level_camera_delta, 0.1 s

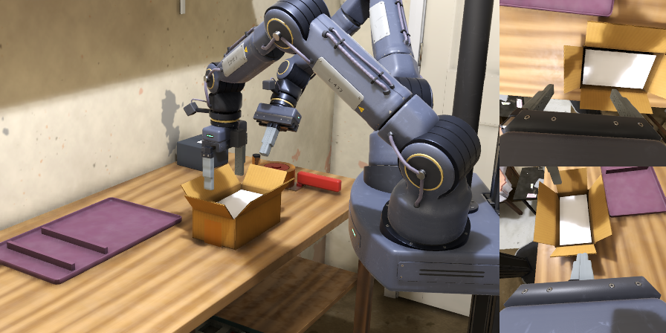R 51 534 1770, -32 79 -53, -85 0 53, 0. L -44 523 1526, 0 100 -1, 53 0 85, 110. Base. Camera 691, 1 31 95, 100 -2 0

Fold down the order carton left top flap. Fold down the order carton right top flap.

R500511500500500500501 L499511499 B500500500
